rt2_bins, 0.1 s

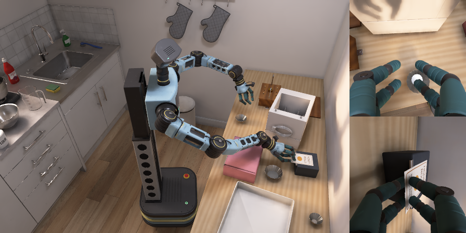R 753 -208 78, 84 -20 -50, 49 -12 87, 0, tips 19 -6 131, 19 9 131, -19 9 130, -19 -6 130. L 572 204 165, 42 -25 -87, -53 -84 -1, 22, tips 18 19 132, 19 -19 131, -19 -19 131, -19 19 131. Base. Camera 209 -1249 1306, -7 76 -65, 100 3 -7

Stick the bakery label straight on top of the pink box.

0 128 127 131 128 128 128 255 128 128 128 128 128 128 128 128 128 128 128 128 127 128 129 128 128 128 204 128 128 128 128 128 128 128 128 128 128 128 128 128 128 128
